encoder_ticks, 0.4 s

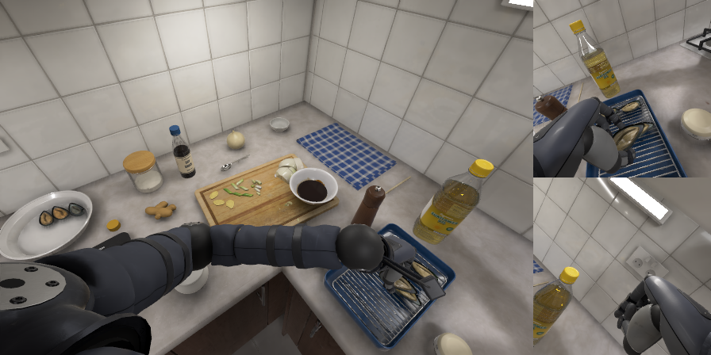R joints 78 70 -73 121 34 -70 69, 586 -328 317, 40 -8 -91, 89 -20 40, 0, tips 21 44 80, 17 48 125, 6 44 74, -10 40 66, -22 39 60. L joints 41 11 -67 108 21 -73 60, 439 -128 111, -8 -30 -95, -92 39 -5, 21, tips 15 -21 124, 15 -70 125, 7 -45 65, -10 -42 58, -22 -41 53. Torso joints 848. Base. Head 25 46. Camera 123 34 650, 63 29 -72, 42 -91 0
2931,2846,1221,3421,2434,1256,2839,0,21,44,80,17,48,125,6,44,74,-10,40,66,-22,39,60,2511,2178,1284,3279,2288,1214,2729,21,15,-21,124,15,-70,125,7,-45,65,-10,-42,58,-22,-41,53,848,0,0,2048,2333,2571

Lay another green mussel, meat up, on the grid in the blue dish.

2931,2846,1221,3422,2434,1255,2839,0,21,44,80,17,48,125,6,44,75,-9,40,66,-22,39,60,2497,2194,1267,3266,2305,1269,2686,6,16,-27,123,16,-64,124,7,-44,67,-10,-41,60,-21,-41,54,848,0,0,2048,2332,2571
